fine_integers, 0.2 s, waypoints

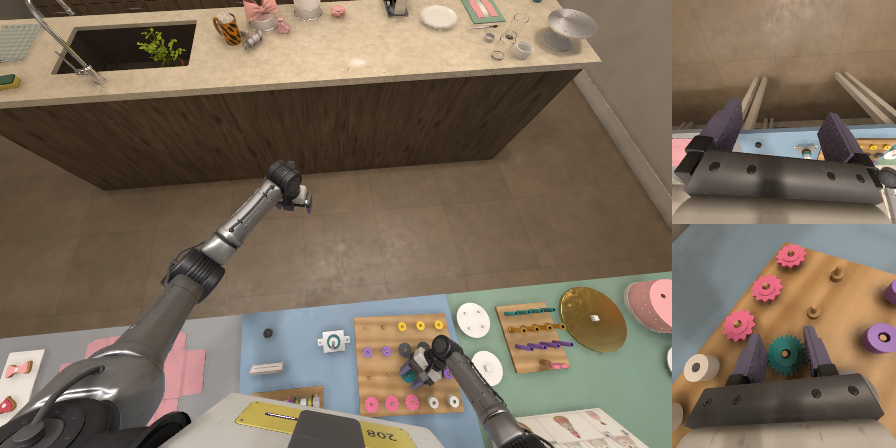R 54 -275 43, -64 54 -55, 64 77 0, 47. L 543 202 273, 0 0 -100, 0 -100 0, 94. Base. Camera 215 8 1002, 36 5 -93, 15 -99 0
5408,-27490,4275,-7421,-20536,-4023,4652,54264,20202,27259,-31415,-2,0,9400,0,0,0

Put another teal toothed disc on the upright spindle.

5532,-26974,6754,-7444,-20563,-3976,4296,54254,20186,27258,-31416,-2,1,9400,-3,27,-3
